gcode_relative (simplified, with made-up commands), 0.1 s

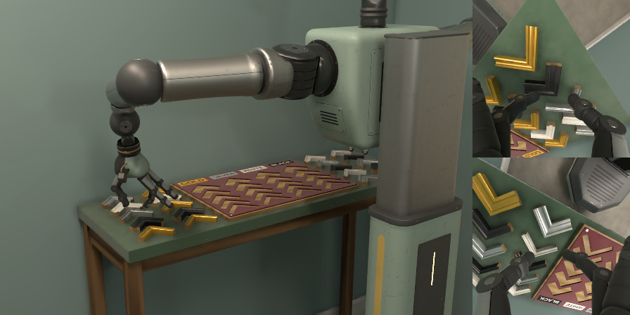R 367 -324 120, 8 7 -99, -51 86 2, 40, tips 0 -34 145, 23 101 130, 0 24 146, -23 101 130. L 431 472 77, 10 -13 -99, 71 70 -2, 41, tips 0 34 145, 23 -100 131, 0 -25 147, -23 -100 131. Base. Camera -981 1088 636, 80 -53 -28, -56 -83 -1

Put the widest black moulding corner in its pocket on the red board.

T1 G91 G1 X-2.9 Y-21.8 Z-12.0 A-0.1 B0.0 C1.7 S38.7
T1 M100 (thumb) 0.0 3.2 -0.1
T2 G91 G1 X0.2 Y-0.4 Z-3.3 A0.0 B0.0 C0.0 S39.9
T2 M100 (thumb) 0.0 -2.6 -0.2
